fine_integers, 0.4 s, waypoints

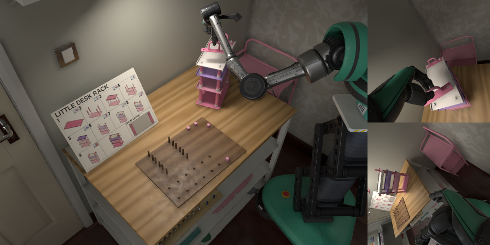R 306 -51 255, -49 86 -13, 64 26 -72, 96, tips 15 -12 123, 21 106 124, 4 106 125, -13 107 122, -28 104 102. L 340 594 380, 0 -1 -100, -98 17 0, 2, tips 15 -38 124, 23 -55 125, 6 -54 125, -11 -42 56, -22 -42 51. Base. Camera -848 728 1152, 68 0 -74, 0 -100 -1
30581,-5066,25466,-13699,-10132,-1769,9600,1497,-1206,12306,2109,10566,12423,398,10634,12532,-1252,10670,12162,-2813,10437,10222,34024,59410,38026,20140,-24030,120,194,1506,-3755,12425,2345,-5471,12538,624,-5427,12517,-1051,-4216,5605,-2216,-4199,5074,0,0,0

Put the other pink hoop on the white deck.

30608,-5118,25460,-13755,-10136,-1761,9600,1492,-1200,12307,2112,10562,12425,393,10631,12533,-1256,10666,12164,-2816,10434,10224,34340,59548,34687,18150,-26041,618,0,1624,-5130,11931,2215,-4850,12303,559,-4817,12223,-1025,-4199,5620,-2149,-4115,5108,24,-27,-3
